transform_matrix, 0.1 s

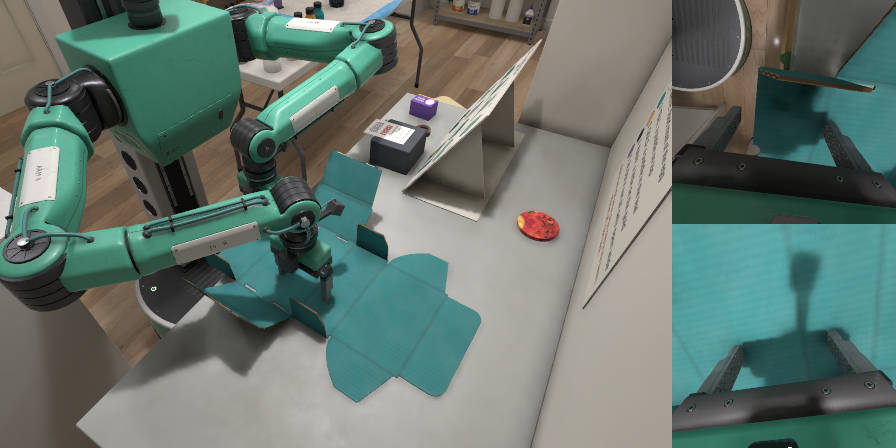R 611 -166 15, 1 1 -100, 100 0 1, 100. L 441 -77 18, 6 0 -100, 100 0 6, 100. Base. Camera 965 -535 689, -42 56 -71, 81 59 -1
right matrix: 0.003 1.000 0.007 0.611 1.000 -0.004 0.011 -0.166 0.011 0.007 -1.000 0.015; gripper: 0.100
left matrix: 0.000 0.998 0.060 0.441 1.000 0.001 -0.005 -0.077 -0.005 0.060 -0.998 0.018; gripper: 0.100
base: 0.000 0.000 0.000

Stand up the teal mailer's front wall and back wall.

right matrix: 0.004 1.000 0.009 0.611 1.000 -0.004 0.008 -0.166 0.008 0.009 -1.000 0.008
left matrix: 0.001 0.998 0.060 0.441 1.000 -0.001 -0.006 -0.077 -0.005 0.060 -0.998 0.012
